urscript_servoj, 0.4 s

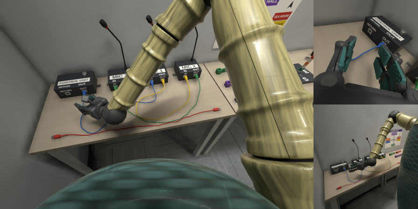R joints 117 -5 49 124 -3 54 136, 548 325 100, 51 76 -39, 83 -56 0, 50. Torso joints 544. Base. Camera 125 -1 635, 61 -1 -79, -1 -100 0
servoj([2.0480, -0.0946, 0.8579, 2.1576, -0.0491, 0.9421, 2.3688])
rq_move(141)
set_torso([0.544])
set_base([0.000, 0.000, 0.0000])

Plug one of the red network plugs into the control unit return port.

servoj([1.9993, -0.0807, 0.8904, 2.1060, -0.2941, 0.6812, 2.3581])
set_torso([0.542])
set_base([0.000, 0.000, 0.0001])
